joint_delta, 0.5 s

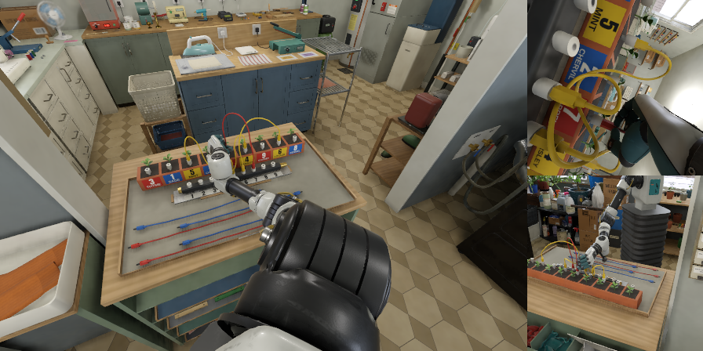R joints 13 38 56 -47 -34 16, 462 -702 133, -7 -94 -32, 100 -8 2, 0, tips 17 38 105, 19 54 107, 6 44 64, -10 41 57, -21 41 52. Torso joints 438. Base. Head -66 45. Camera 21 -75 704, 28 -65 -71, -92 -40 0

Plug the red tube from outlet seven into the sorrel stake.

R495500506508495492500t502514492i502487492m500501499r499500500l500501499 B500500500
